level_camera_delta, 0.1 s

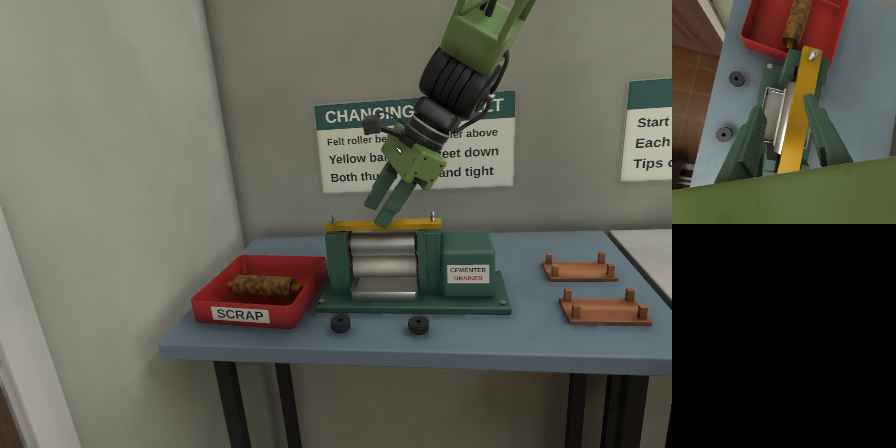R 38 256 757, -55 83 10, -22 -26 94, 44. Base. Camera 411, -3 33 94, 100 9 0

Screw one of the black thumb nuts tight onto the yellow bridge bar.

R509512481518468487500 B500500500
